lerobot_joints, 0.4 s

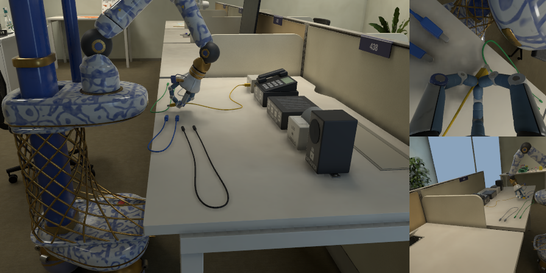R joints -17 41 -30 116 30 65 -129, 343 6 781, -49 24 -84, -1 96 28, 4, tips 0 -10 131, 8 5 129, -9 6 131. Torso joints 456. Base. Camera 330 -1369 1195, 8 92 -37, 100 -9 0
{"j1.pos": -17.1, "j2.pos": 41.2, "j3.pos": -30.0, "j4.pos": 116.1, "j5.pos": 29.6, "j6.pos": 65.1, "j7.pos": -128.9, "grip.pos": 3, "thumb_x.pos": 0.0, "thumb_y.pos": -9.7, "thumb_z.pos": 131.3, "index_x.pos": 8.3, "index_y.pos": 5.1, "index_z.pos": 129.2, "middle_x.pos": -9.3, "middle_y.pos": 6.0, "middle_z.pos": 130.6, "t1.pos": 456.1, "forward.pos": 0.0, "left.pos": 0.0, "turn_left.pos": 0.0}

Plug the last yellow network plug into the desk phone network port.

{"j1.pos": -17.0, "j2.pos": 38.6, "j3.pos": -30.7, "j4.pos": 114.0, "j5.pos": 26.6, "j6.pos": 71.7, "j7.pos": -126.6, "grip.pos": 0, "thumb_x.pos": 0.0, "thumb_y.pos": -5.0, "thumb_z.pos": 129.3, "index_x.pos": 4.7, "index_y.pos": 2.3, "index_z.pos": 128.4, "middle_x.pos": -3.9, "middle_y.pos": 2.3, "middle_z.pos": 127.7, "t1.pos": 456.1, "forward.pos": 0.1, "left.pos": 0.0, "turn_left.pos": 0.0}
